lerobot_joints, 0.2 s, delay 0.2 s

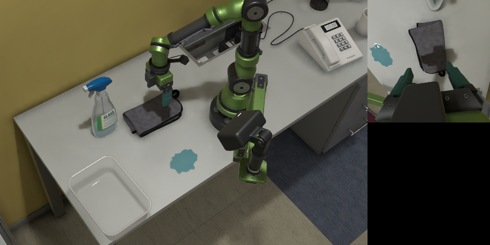R joints -7 -3 3 131 -16 60 -48, 268 48 138, 0 0 -100, 66 -75 0, 86. Camera 119 1077 1404, 3 -59 -81, -99 -13 6
{"j1.pos": -7.3, "j2.pos": -3.0, "j3.pos": 2.6, "j4.pos": 131.4, "j5.pos": -15.8, "j6.pos": 60.1, "j7.pos": -48.1, "grip.pos": 91}

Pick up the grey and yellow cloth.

{"j1.pos": -7.3, "j2.pos": -2.8, "j3.pos": 2.6, "j4.pos": 132.4, "j5.pos": -15.4, "j6.pos": 58.8, "j7.pos": -48.8, "grip.pos": 91}
